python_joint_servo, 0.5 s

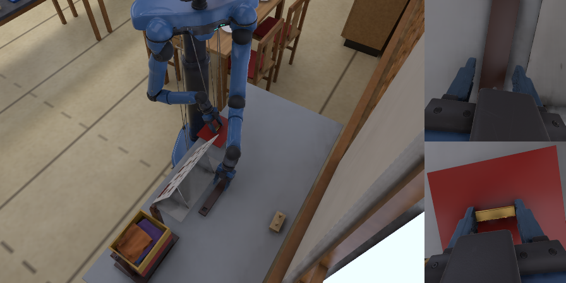R joints -51 -23 134 -6 -82 11, 297 10 75, 39 31 -87, 62 -78 0, 59. L joints -23 37 55 14 -72 -29, 654 -90 45, 23 -35 -91, -78 -63 5, 59. Torso joints 672. Base. Camera 1366 -365 1531, -55 18 -82, 31 95 0
right.servo_j([-0.884, -0.396, 2.342, -0.111, -1.433, 0.200])
right.gripper.move(0.059)
left.servo_j([-0.409, 0.654, 0.960, 0.247, -1.248, -0.505])
left.gripper.move(0.059)
torso.move(0.672)
base.move(0.000, 0.000, 0.000)

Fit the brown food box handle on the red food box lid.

right.servo_j([-0.885, -0.397, 2.344, -0.111, -1.434, 0.201])
right.gripper.move(0.050)
left.servo_j([-0.421, 0.689, 0.879, 0.244, -1.194, -0.507])
